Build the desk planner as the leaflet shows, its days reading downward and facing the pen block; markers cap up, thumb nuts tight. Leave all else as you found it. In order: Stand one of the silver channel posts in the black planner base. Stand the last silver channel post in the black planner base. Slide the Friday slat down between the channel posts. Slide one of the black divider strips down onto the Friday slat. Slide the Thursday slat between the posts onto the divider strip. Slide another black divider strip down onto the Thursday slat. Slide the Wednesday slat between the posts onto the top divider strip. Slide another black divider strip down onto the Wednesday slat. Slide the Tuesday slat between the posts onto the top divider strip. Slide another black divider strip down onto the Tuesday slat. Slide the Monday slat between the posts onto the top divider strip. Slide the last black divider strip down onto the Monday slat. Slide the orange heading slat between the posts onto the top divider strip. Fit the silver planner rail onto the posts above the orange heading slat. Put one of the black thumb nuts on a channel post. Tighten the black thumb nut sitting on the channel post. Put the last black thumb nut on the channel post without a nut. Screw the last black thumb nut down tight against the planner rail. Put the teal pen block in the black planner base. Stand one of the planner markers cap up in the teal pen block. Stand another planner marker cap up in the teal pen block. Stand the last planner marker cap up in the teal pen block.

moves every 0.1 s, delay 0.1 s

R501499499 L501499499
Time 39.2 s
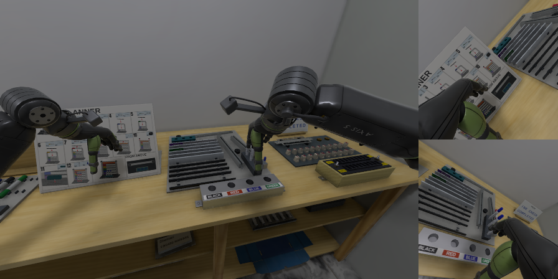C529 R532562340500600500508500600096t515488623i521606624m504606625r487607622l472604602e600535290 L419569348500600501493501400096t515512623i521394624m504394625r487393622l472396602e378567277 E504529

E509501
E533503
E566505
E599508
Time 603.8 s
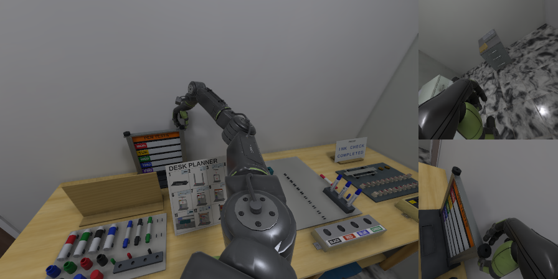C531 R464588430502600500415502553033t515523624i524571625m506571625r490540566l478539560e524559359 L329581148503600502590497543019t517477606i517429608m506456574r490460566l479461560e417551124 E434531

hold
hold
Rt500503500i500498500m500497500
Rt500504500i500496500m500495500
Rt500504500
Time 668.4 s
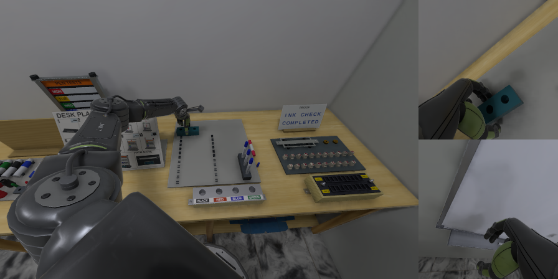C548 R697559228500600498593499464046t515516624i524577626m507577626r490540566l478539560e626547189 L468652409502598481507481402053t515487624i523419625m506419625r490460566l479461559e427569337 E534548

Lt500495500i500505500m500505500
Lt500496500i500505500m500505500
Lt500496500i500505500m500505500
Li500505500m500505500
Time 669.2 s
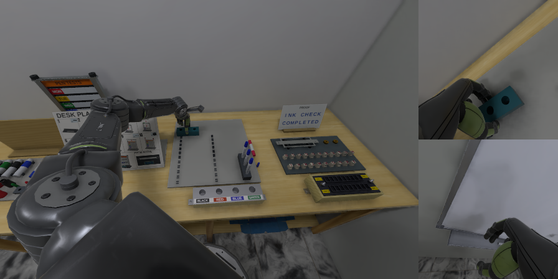C548 R697559228500600498593499464046t515516624i524577626m507577626r490540566l478539560e626547189 L468652409502598481507481402038t515480624i524428625m506427625r490460566l479461559e427569337 E534548

Lm500510497r500500497l500500497
Lt502479495i499512498m500512497r500500497
Lr500500497l501499498
Lm499511497r500500497l501499498
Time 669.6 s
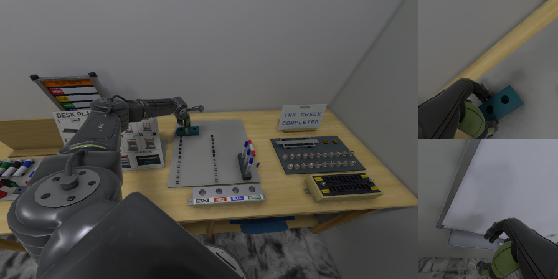C548 R697559228500600498593499464046t515516624i524577626m507577626r490540566l478539560e626547189 L468652409502598481507481402036t516479624i523428625m507428625r490460562l479461556e427569337 E534548

Lr500500497l500499498
L499497500
L499492500r500499497l500500498
L499482500e496490499
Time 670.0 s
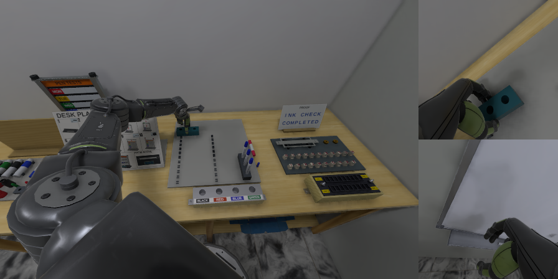C548 R697559228500600498593499464046t515516624i524577626m507577626r490540566l478539560e626547189 L468651409502598481507481402035t516479624i523428626m506428625r490460559l479459553e427569336 E534548

L499472499i499511497l500499498e493485499
L499462499
L499454499500499500500t501479495r499499499
L498445500
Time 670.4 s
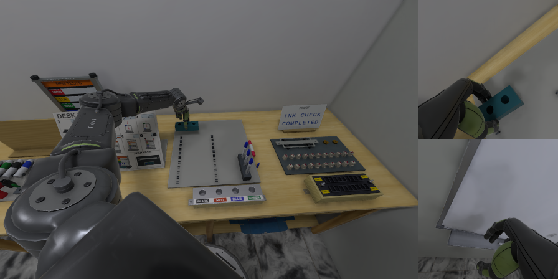C548 R697560227500600498593499464046t515516624i524577626m507577626r490540566l478539560e626547189 L468639409502598481507481402035t516479624i523428625m506428625r490459557l478458551e424564336 E534548

L496441501499498501500
L495438501498497501500r500498499
L496438501e499480501
L496438501499498501500e501480502
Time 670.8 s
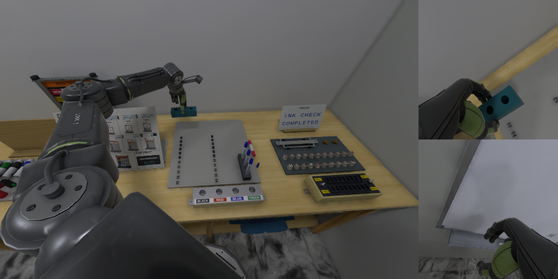C548 R697560228500600498593499464046t515516624i524577626m507577626r490540566l478539560e626547189 L466613410501598480510480403035t515479624i523428625m506428625r490457556l478458551e420557335 E534548

L495438501499497501500e505481502
L495442501499497501500e509482505
L496447501499498500500e509483503
L497457501499498500500
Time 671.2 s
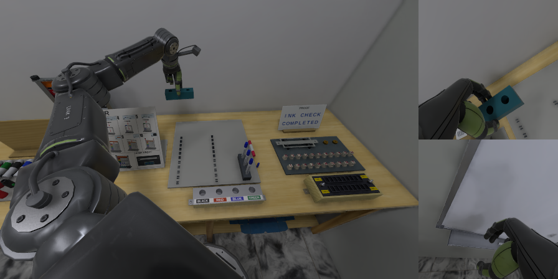C548 R697560228500600498593499464046t515516624i524577626m507577626r490540566l478539560e626547189 L464588410501598479514479403035t515479624i523428625m506428625r490457556l478458551e421549335 E534548

L497470500
L498480500
hold
L499498499
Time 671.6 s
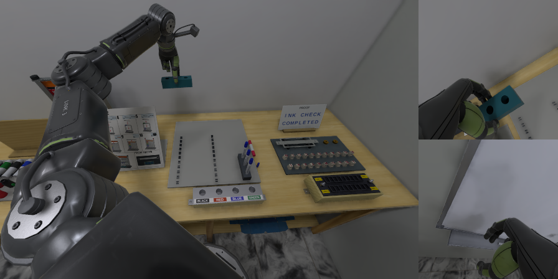C548 R697560228500600498593499464046t515516624i524577626m507577626r490540566l478539560e626547189 L463576411501598478516478404035t515479624i523428625m506428625r490457556l478458551e423543336 E534548

hold
hold
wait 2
B498503499
B494507499
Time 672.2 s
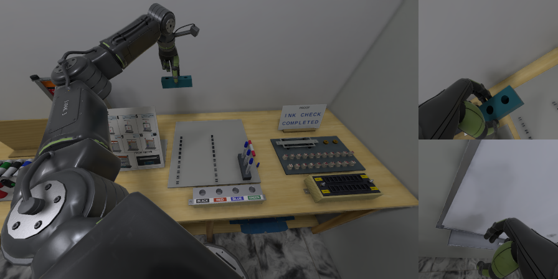C548 R697560228500600498593499464046t515516624i524577626m507577626r490540566l478539560e626547189 L463576411501598478516478404035t515479624i523428625m506428625r490457556l478458551e423543336 E534548

B490513498
B485518497
B481523496
B478528495
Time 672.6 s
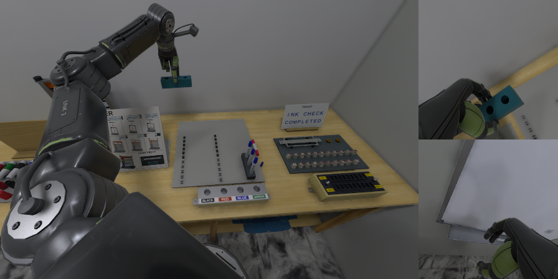C548 R696560227500600498593500464046t515516624i524577626m507577626r490540566l478539560e626547189 L463576410501598478516478404035t515479624i523428625m506428625r490457556l478458551e423543336 E534548

B475533495
B471537494
B467540493
B465544492
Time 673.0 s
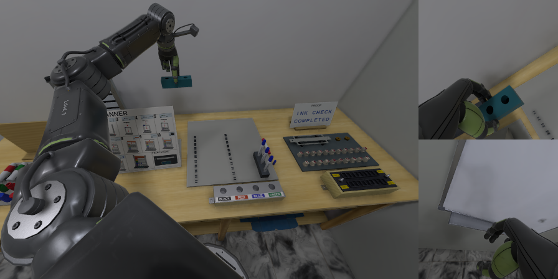C548 R697560227500600498593499464046t515516624i524577626m507577626r490540566l478539560e628547189 L463576411501598478516478404035t515479624i523428625m506428625r490457556l478458551e425543336 E534548

B462547492
B460549492
B458552492
B458554491
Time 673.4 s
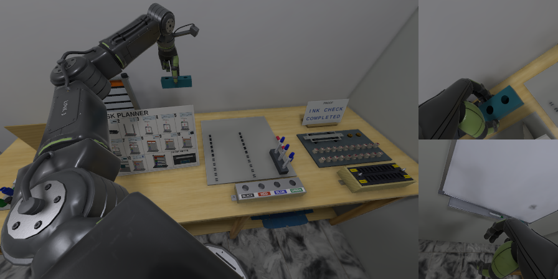C548 R697560227500600498593499464046t515516624i524577626m507577626r490540566l478539560e629547189 L463576411501598478516478404035t515479624i523428625m506428625r490457556l478458551e426543336 E534548

B457556490
B455557490
B455557491
B455556491
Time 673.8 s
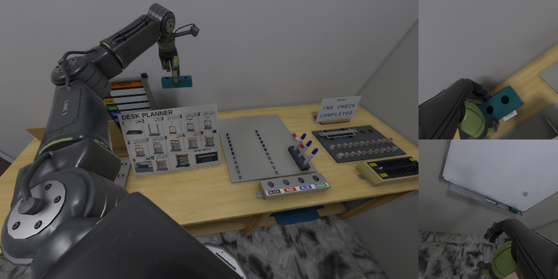C548 R697560227500600498593499464046t515516624i524577626m507577626r490540566l478539560e630547189 L463576411501598478516478404035t515479624i523428625m506428625r490457556l478458551e427543336 E534548

B456555491
B457554491
B458553491
B459551491
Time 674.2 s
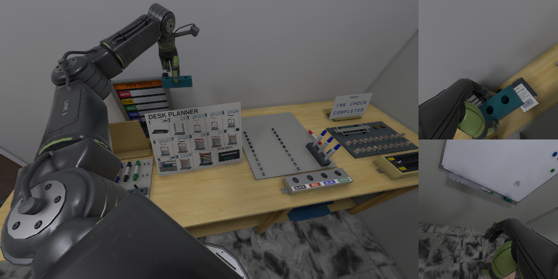C548 R697560228500600498593499464046t515516624i524577626m507577626r490540566l478539560e630547190 L464576411501598478516478404035t515479624i523428625m506428625r490457556l478458551e427543337 E534548

B462549491
B464545492
B466542493
B469538494
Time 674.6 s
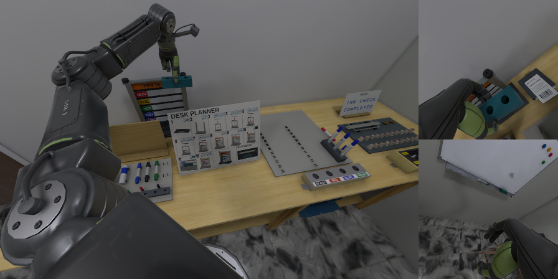C548 R697559228500600498593499464046t515516624i524577626m507577626r490540566l478539560e629547190 L464576411501598478516478404035t515479624i523428625m506428625r490457556l478458551e427543336 E534548

B473534494
B477529495
B481525496
B484520497
